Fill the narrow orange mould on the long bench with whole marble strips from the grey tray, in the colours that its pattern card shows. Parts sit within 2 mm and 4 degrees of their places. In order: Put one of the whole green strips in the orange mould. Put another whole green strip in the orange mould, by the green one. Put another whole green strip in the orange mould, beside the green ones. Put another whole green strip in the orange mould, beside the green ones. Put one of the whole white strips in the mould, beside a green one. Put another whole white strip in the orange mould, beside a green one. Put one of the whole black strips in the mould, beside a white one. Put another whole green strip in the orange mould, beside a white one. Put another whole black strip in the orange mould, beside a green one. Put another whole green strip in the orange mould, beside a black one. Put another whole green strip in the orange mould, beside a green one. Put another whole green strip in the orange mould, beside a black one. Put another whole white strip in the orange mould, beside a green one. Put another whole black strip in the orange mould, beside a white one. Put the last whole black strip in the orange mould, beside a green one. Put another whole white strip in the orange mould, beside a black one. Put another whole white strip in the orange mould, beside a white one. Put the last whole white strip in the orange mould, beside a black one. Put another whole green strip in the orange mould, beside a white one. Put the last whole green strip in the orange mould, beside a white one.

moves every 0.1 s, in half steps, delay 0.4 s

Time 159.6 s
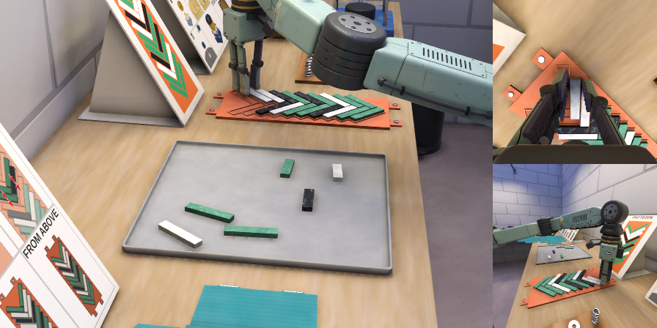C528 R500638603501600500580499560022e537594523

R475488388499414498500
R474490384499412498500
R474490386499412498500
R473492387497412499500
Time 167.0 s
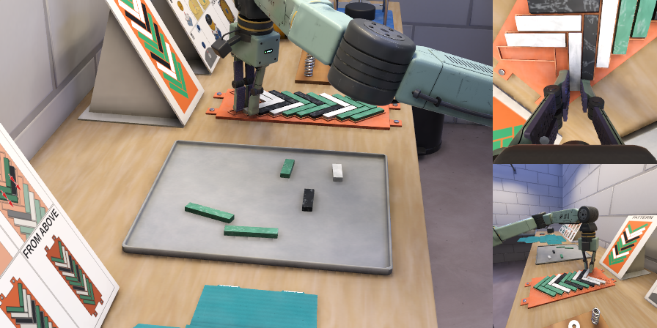C528 R500640579495600508560509420014e540588492

hold
R500502500500500500510
R500502500500500500507
hold
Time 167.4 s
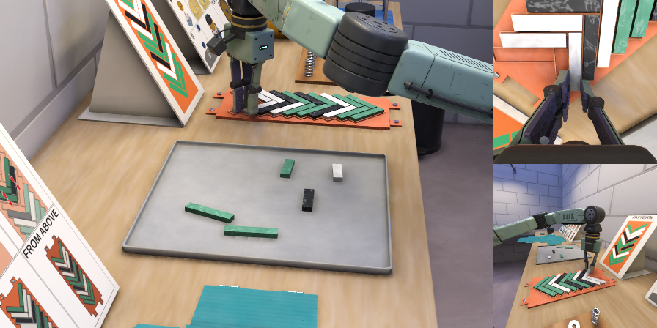C528 R500640579500600500560500420014e539588498

hold
R500496500
R497484499
R496474489500504500500
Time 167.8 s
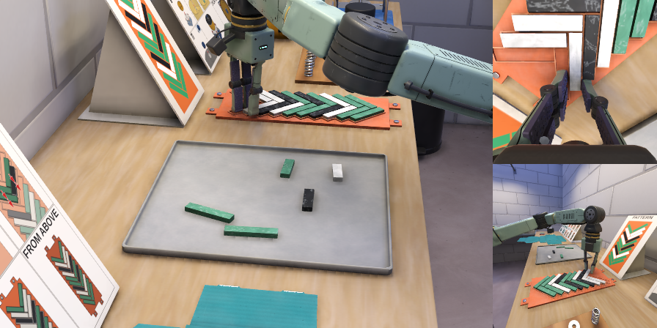C528 R500640579500600500560500420021e539588498

R492474467500512500500
R485480440500522500500
R481484416500532500500
R477484398500538500500
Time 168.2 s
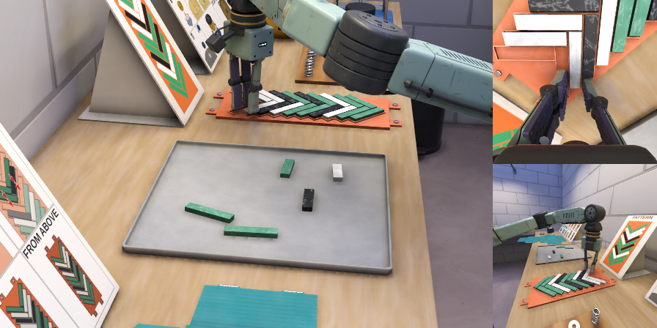C528 R500638579500600500560500420022e539587498

R473486389500540500500
R474488384500542500500
R473492387499542498500
R472496385497544499500
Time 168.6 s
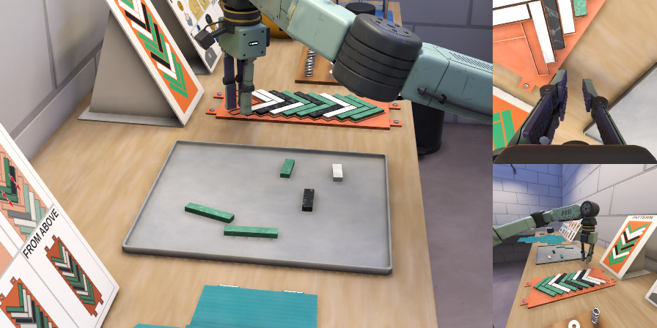C528 R496634564500600500543500410022e542586489

R473500387498542501500
R474504384500542500500
R474506386500542500500
R473510389498542501500
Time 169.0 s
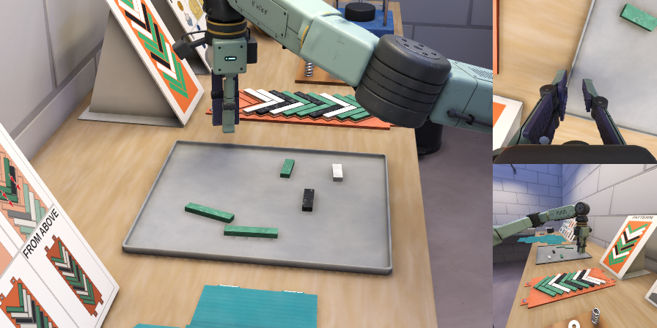C528 R490631539500600500512500401022e547587473

R473512389498542501500
R477516398498538501500
R483518421500530500500
R489516451500520500500
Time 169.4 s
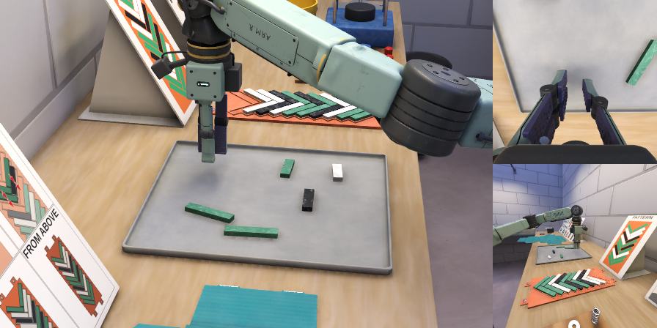C528 R485632513500600501480501402022e553591460

R496512482
R499508496
hold
hold
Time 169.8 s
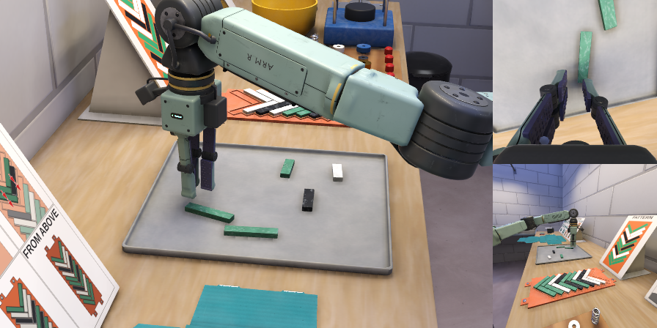C528 R480636493500600501456501410022e558595453

hold
R498510501498500501500
R496520501e496516499
R498520501
R500512500
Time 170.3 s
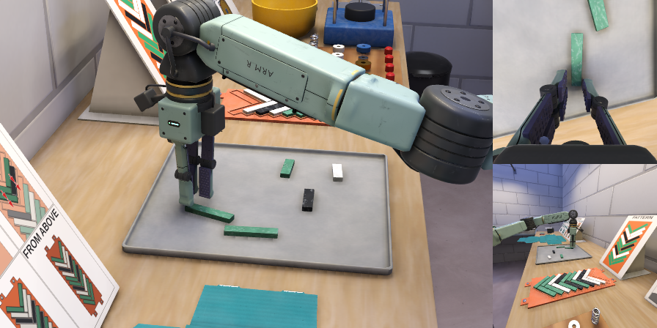C528 R480637492500600501454500411022e558596452

hold
hold
R500500500500502500479
hold
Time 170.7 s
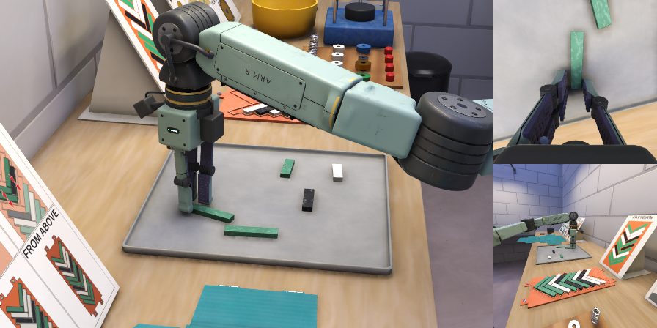C528 R479640492500600500454500411022e558598452

hold
hold
hold
hold
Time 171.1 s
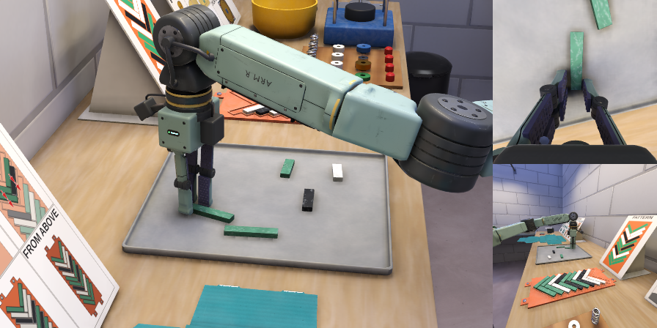C528 R479641492500600500454500411022e558598452

hold
hold
hold
hold
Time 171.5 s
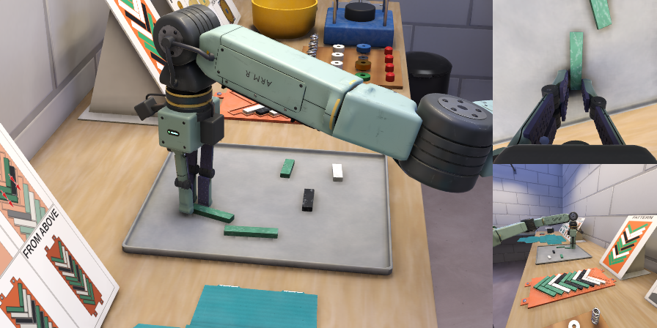C528 R479641492500600500454500411015e558598452

R500484500
R499468504500498500500
R504468522500490500500
R508480546502482499500
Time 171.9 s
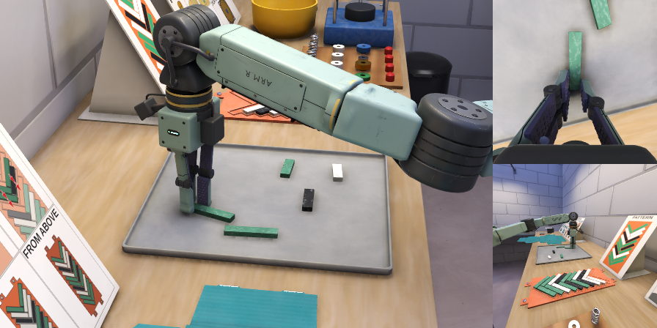C528 R479641492500600500454500411015e558598452

R512486576504474499500
R515486597504466499500
R519488608504460501500
R519490614504458501500
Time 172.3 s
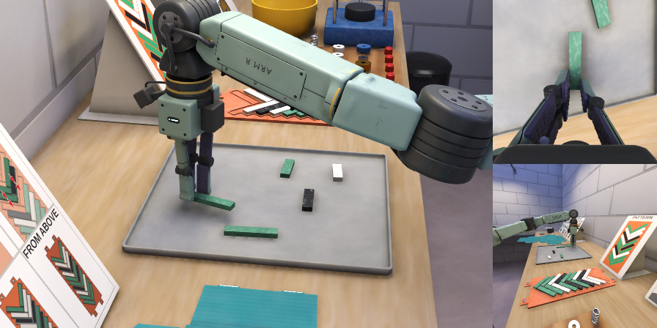C528 R480636494500600500457500410014e557595453

R519494614506458500500
R519496619507456502500
R518498617505458502500
R519500612505458502500
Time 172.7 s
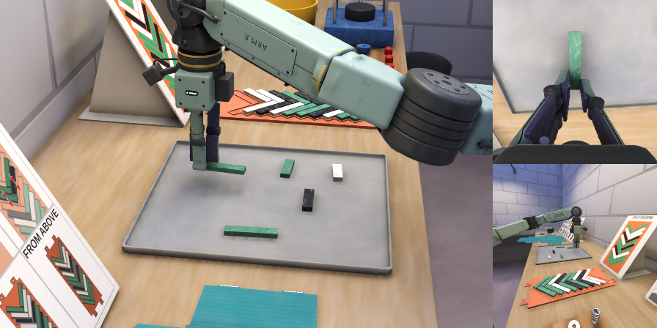C528 R483633514499600502480502402014e553593460

R519504612505458502500
R520506616505458502500e474494564
R519508614505458502500e475496568
R517510613506458504500e479494573
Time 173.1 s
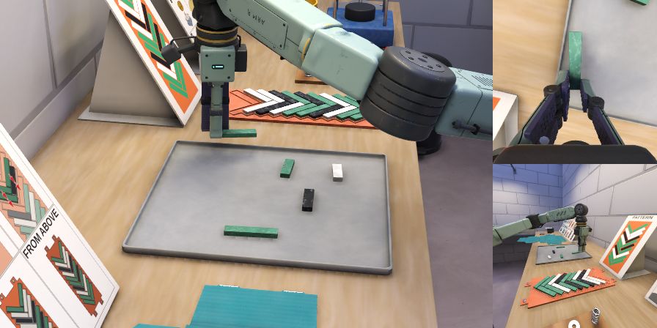C528 R487632540497600505513506401014e547589471

R514510593504466505500
R510510564503476503500
R505510532503486501500
R501510508
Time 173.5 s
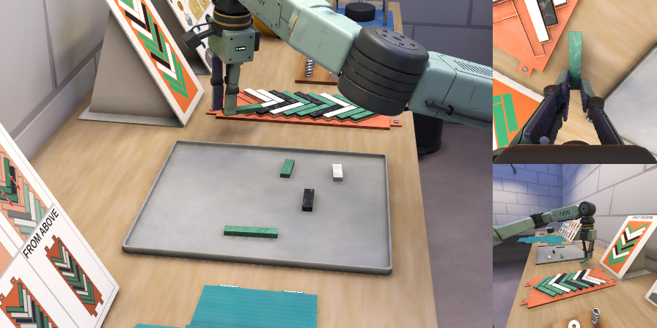C528 R491633565494600507543509410014e542587485

R499506498
hold
hold
R500500500
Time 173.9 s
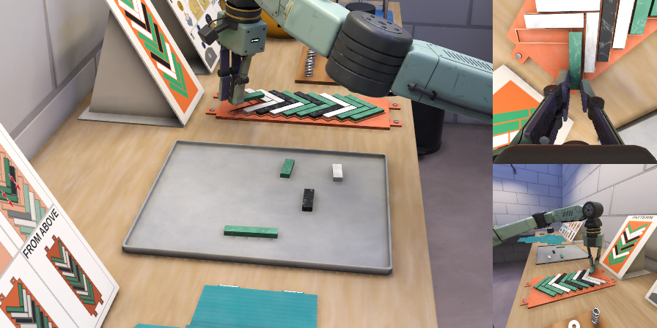C528 R494635580490599507559512420014e540587495

R500502500
R499510498
R499520498
R502518499502502499500
R505508502501502497500
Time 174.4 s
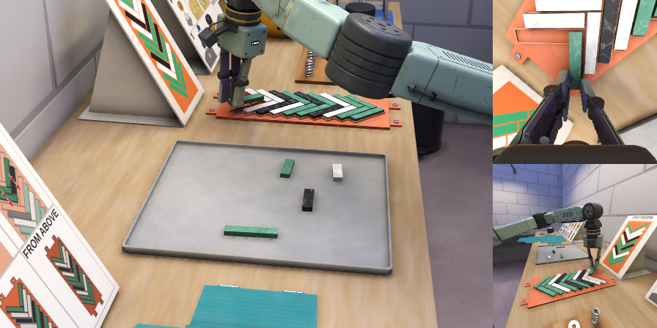C528 R493636580490599507559512420014e540587495

R506504500498500494500
R504506499495500491500
R500506500490500489500
R496504501485500488500
